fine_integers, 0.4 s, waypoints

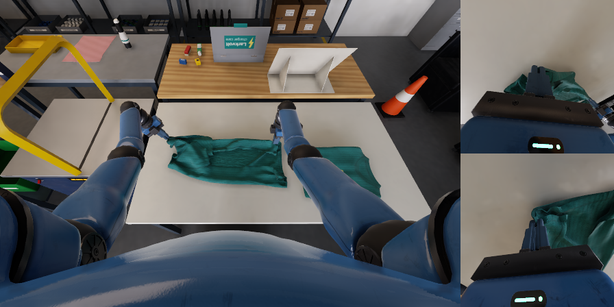R 639 -249 45, -9 0 -100, -100 0 9, 3. L 646 345 82, 6 -37 -93, 52 -78 35, 3. Base. Head 0 60. Camera 97 0 846, 50 0 -87, 0 -100 0
63940,-24873,4522,21691,-21794,-1067,261,64625,34530,8241,26529,7592,-662,270,0,0,0,16,10456

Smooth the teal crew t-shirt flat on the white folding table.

64073,-24940,3878,21988,-22062,-312,116,64854,35596,6981,26126,8622,364,0,0,2,2,23,10456
